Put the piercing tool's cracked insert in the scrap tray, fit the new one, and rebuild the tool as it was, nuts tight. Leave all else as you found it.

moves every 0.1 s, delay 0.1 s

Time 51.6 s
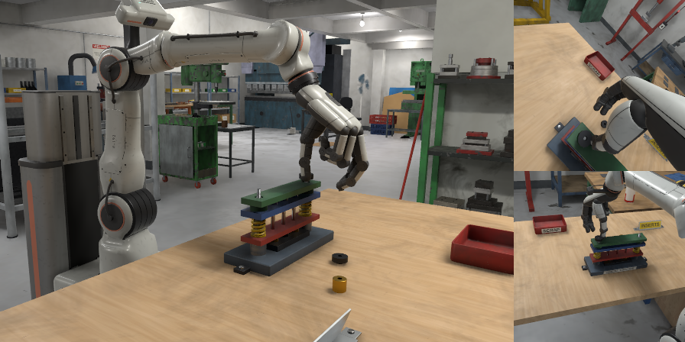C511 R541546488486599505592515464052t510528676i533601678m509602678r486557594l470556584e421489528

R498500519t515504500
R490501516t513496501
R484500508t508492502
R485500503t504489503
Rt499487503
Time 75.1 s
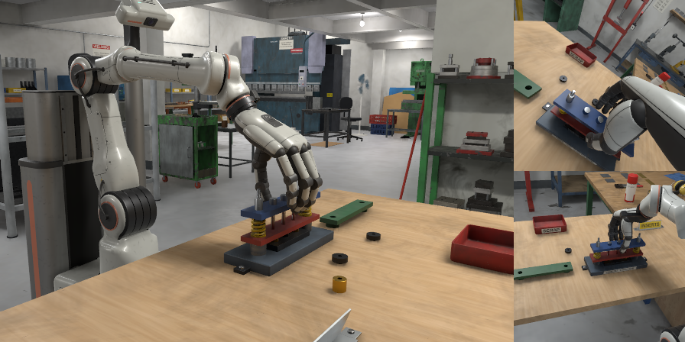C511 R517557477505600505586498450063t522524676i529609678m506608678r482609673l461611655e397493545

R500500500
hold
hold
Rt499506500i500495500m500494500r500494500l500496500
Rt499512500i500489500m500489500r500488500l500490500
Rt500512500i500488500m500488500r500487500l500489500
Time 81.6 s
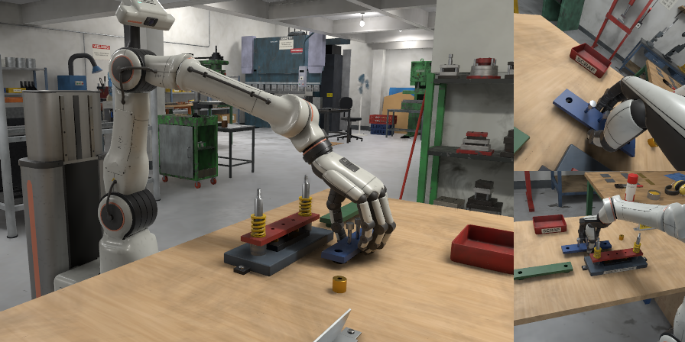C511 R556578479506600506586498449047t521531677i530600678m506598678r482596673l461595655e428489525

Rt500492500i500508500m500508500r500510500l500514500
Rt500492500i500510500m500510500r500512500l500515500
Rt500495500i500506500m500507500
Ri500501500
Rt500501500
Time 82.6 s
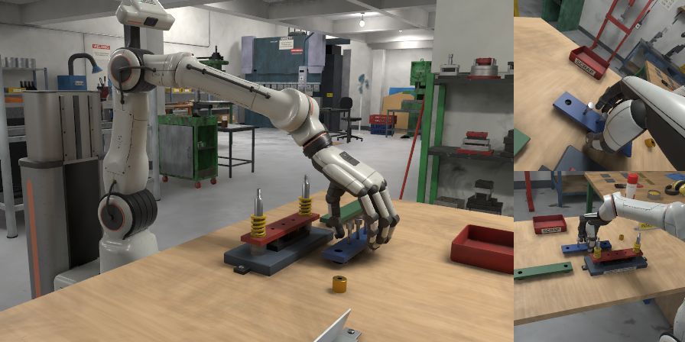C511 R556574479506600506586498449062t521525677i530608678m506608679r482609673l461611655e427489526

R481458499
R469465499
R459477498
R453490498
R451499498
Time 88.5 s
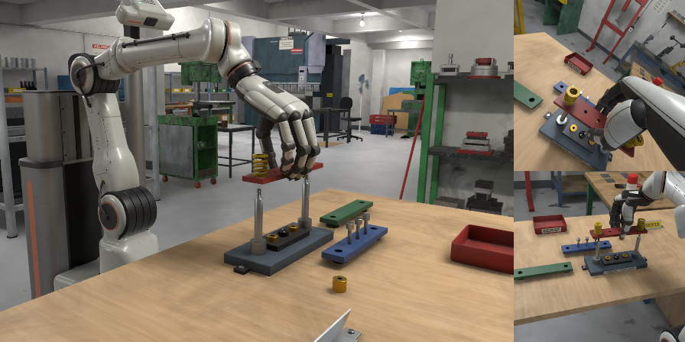C511 R519537480506600506586498449041t521535677i529598679m505596679r482594673l460592655e398492542

R523500532
R523500533501499500500
R523499532
R523500532
R524500532
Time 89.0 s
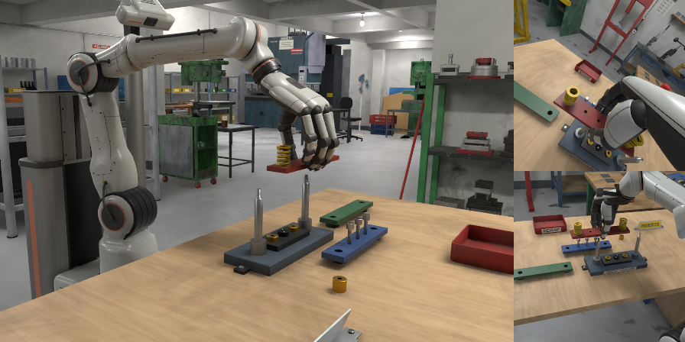C511 R531538496505600506586499450041t521535677i529598679m505596679r482594673l460592655e399491536

R523499532
R523499532
R523499532
R523500532
R523500532
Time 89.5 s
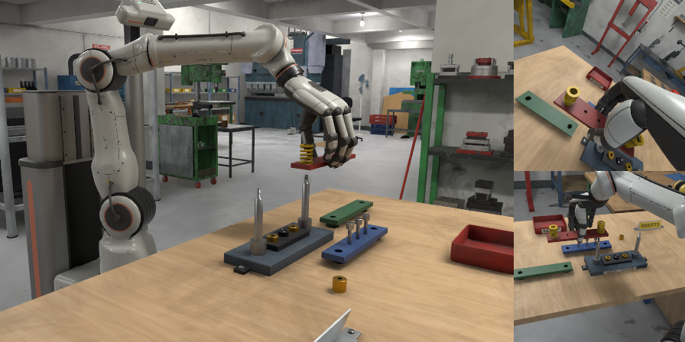C511 R546540516505600506587499450041t521535677i529598679m505596679r482594673l460592655e409489530

R523502531
R522505530
R521511529
R519517526
R516524521
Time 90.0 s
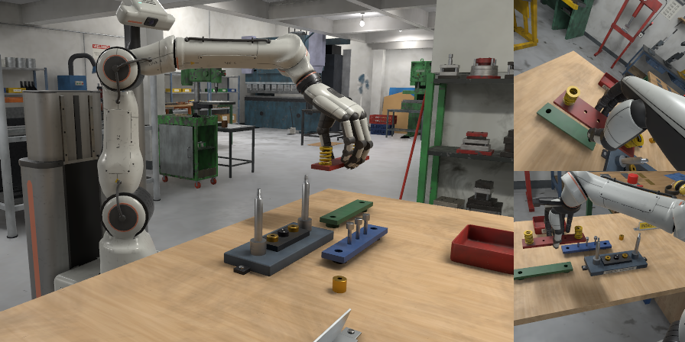C511 R557544531505600506587499450041t522535677i529598679m505596679r482594673l460592655e419489529

R511529516
R506534509
R503535504
R500530501
R499522499
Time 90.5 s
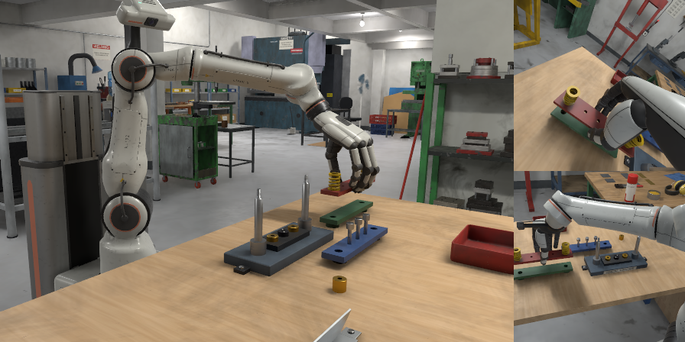C511 R564562540505600507587499450041t521535677i529598679m505596679r482594673l460592655e427489531

R498510498
R498501499
hold
hold
hold
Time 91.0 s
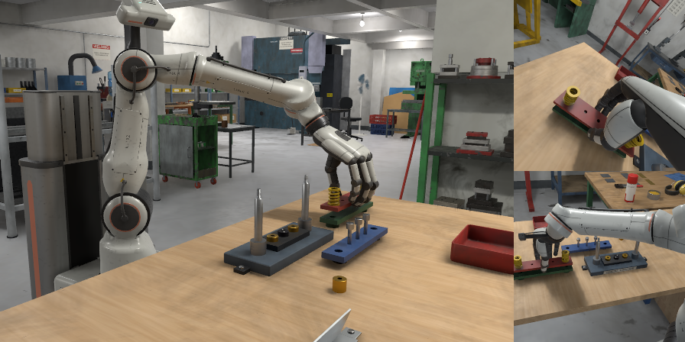C511 R564569540506600507587499450041t521535677i529598679m505596679r482594673l460592655e427489531

hold
R498495499
hold
R498495499
hold
R499496499t502551480
hold
R499499499499499500500
R498503499
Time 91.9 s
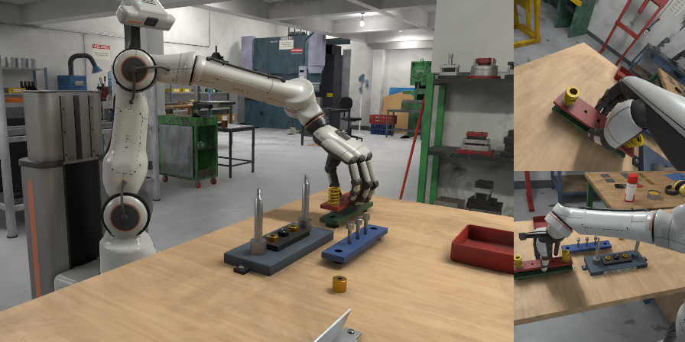C511 R563569539506600507587499451041t521535677i529598679m505596679r482594673l460592655e427489531

R498506500
R499506499
R499506499
R499504499
R498501500
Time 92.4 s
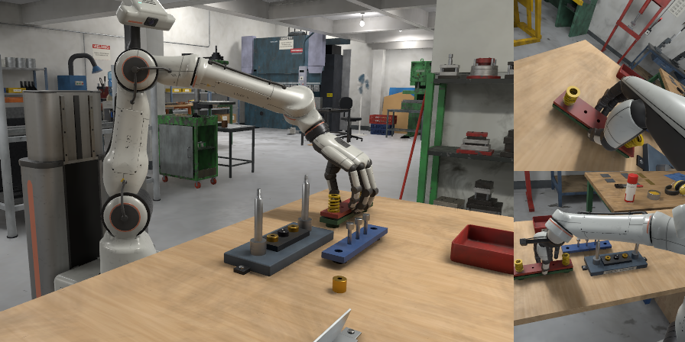C511 R563574539505600506587499451041t521535677i529598679m505596679r482594673l460592655e428489531

hold
R499497499
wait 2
R499499499t500527492i500484496m501492497r500496499
Rt499500500i500499500m500499500r500499500
Rt500499500i500501500m500501500r500501500l500501500
Rt500499500i500502500m500502500r500502500l500502500
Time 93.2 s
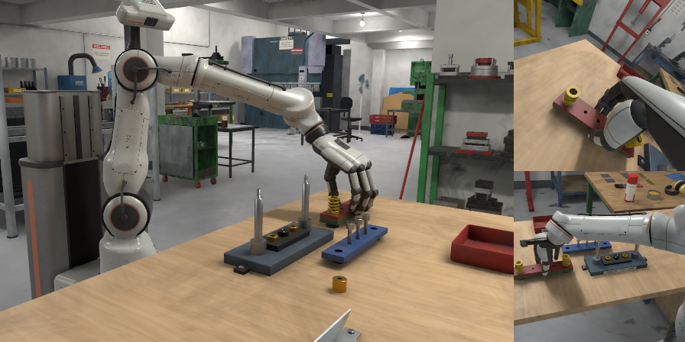C511 R563575539506600506587498451044t521532677i529598679m506596679r482594673l460592655e428489531

R498500500t500500499i500502500m500503500r500503500l500503500
Rt500499500i500503500m500503500r500503500l500504500
R499499500500499500500t500494499i500507499m500507499r500508500l500512500
Rt500491500i500511499m500511499r500512500l501517500
R499499499t500494499i500507499m500508499
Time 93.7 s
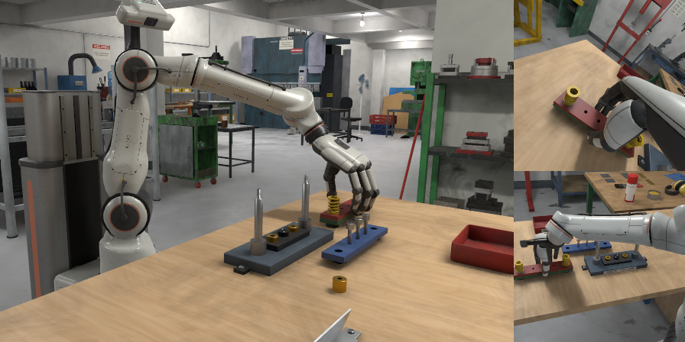C511 R563575539505600506588498452058t521526676i529607678m505605678r482603673l460605656e428489531

Rt500498500i500502500
hold
hold
R499497499t500501500
R499492499
R499488500
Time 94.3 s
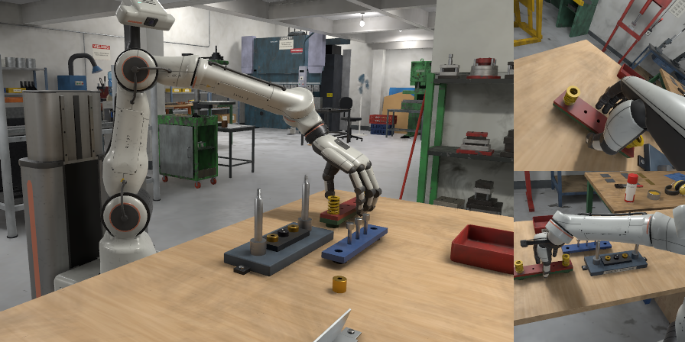C511 R563574539505600506588498452063t521524676i529609678m505609678r482609673l461612655e428489531

R499487500
R499491500
R499495499
hold
R499499499
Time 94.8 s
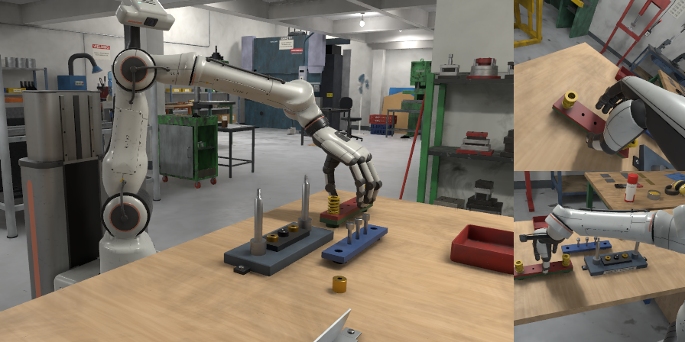C511 R563570539505600506588498452063t521525676i529609678m505609678r482609673l461612655e427489531

hold
hold
hold
R499500499
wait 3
Rt500499501i500502501m500498500
Rt500491502i499511502m500487495r500492497l500498499
Rt500476502i496525501m501464471r501471482l503477495
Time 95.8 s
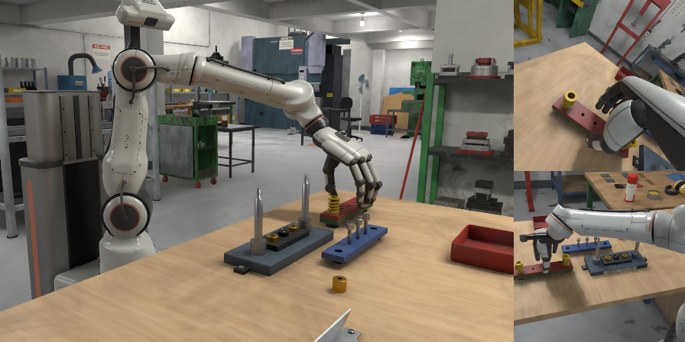C511 R563570539505600506588498452063t521525676i529609678m505608678r482609673l461612655e427489531

Rt500467499i493533498m503456442r503449450l508451474
Rt500469497i493526497m503469443r503460437l509447444
Ri496515497m502490459r502480442l505469438
Rm500498486r501498469l501493457
Rm500500493l500501487
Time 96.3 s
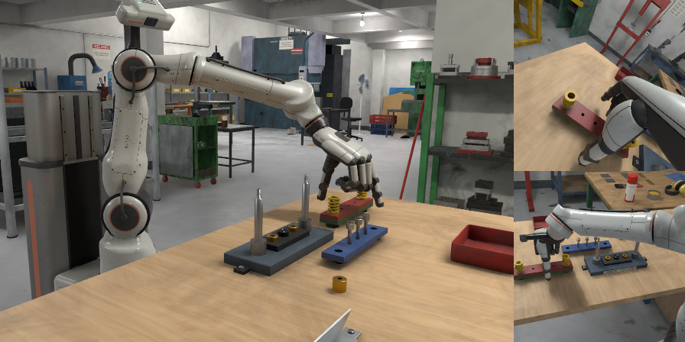C511 R563570539505600506588498452096t521486676i522646677m508562613r485557607l470553602e427489531

Rm500500497l501500497
Rr500500499l501500498
hold
hold
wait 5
R498493499t500508502i500491502
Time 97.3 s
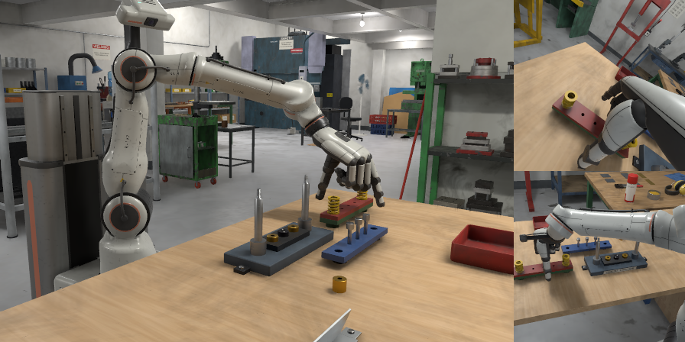C511 R563570539505600506588498452099t521484675i522648676m508562606r486557594l470555585e427489531

R497486497t500513502i500485502
R492482489499499499500t500516501i500483501
R486483482499497500500t500511500i500488500
R481485476499496500500t500509500i500489500
R480487474499496500500t500511500i500487500
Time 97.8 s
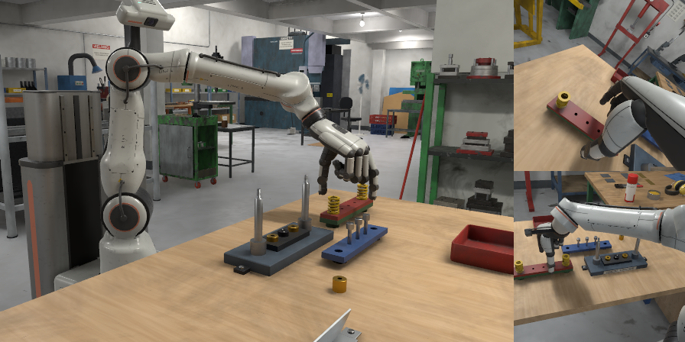C511 R560564535506600505589497454074t521501677i522630678m508562606r486557594l470555585e422489530

R479488472499496500500t500511500i500488500
R479488472499496500500t500510500i500488496
R478489472499496501500t500510500i500488487
R479489473499496501500t500509497i501488481
R479489473499496500500t500509492i502490483
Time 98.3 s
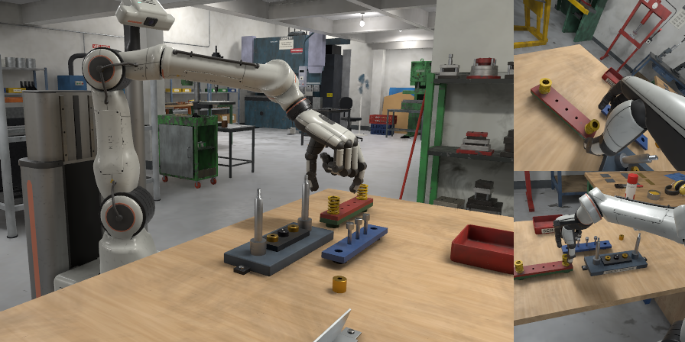C511 R549558520505600504592497461049t521515677i522609673m508562606r486557594l470555585e410489530

R479488473498496500500t501510485i502490491
R479488473498496500500t501508484i501497497
R480489473499496501500t500504490i500496499
R480489473499497501500t501506492i500498500
R480488473498497500500t500504499i500499500
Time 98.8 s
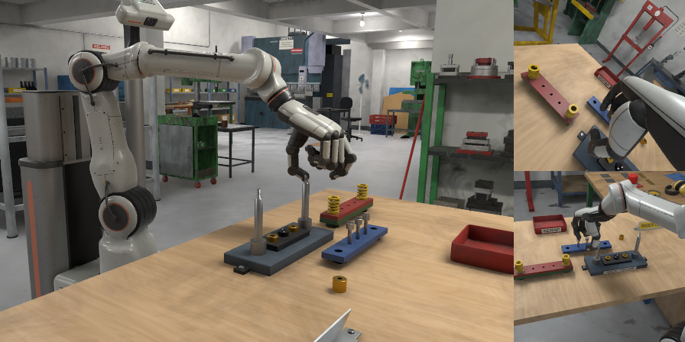C511 R538552505505600503595496468028t523530659i524597656m508562606r486557594l470555585e401491534

R479488472498496500500t500508499i501493498m500500498r500500498l500501498
R479489473499496501500t500499498i500499500m500501500r500501500l500501499
R480491472498496501500t501501497r500500501
R479494472498496500500m500500501r500500501
R479500473499496500500t501504499
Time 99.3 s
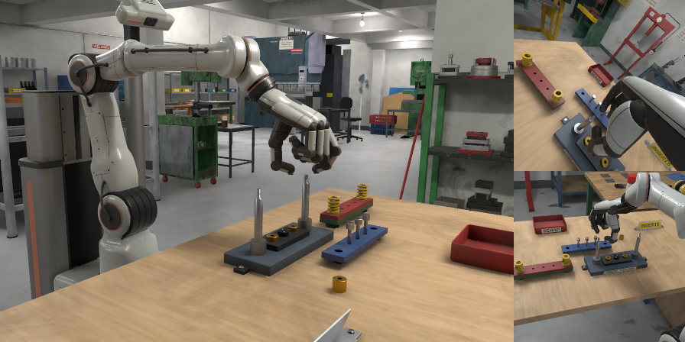C511 R526546489506600501597495476023t523534655i524595657m509562605r486557594l470556584e398492541

R480507473499496501500t501510497i501491497m500500498r500500498l501500499
R484517477498497501500t501503500i500499500m501500500r500500499l501500500
R488525482499498500500i500501500m500500501r500500501
R491530488499499500500r500500501
R495531493499499501500l500500501
